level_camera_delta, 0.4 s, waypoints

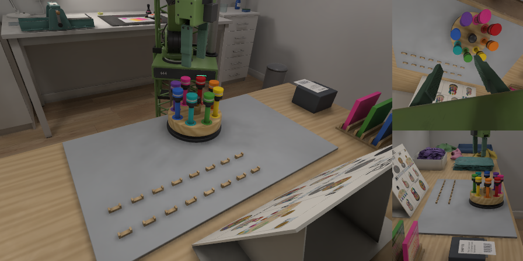R 6 189 584, 0 100 0, 44 0 90, 70. Base. Camera 442, 3 57 82, 100 -6 0

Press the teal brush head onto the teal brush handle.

done
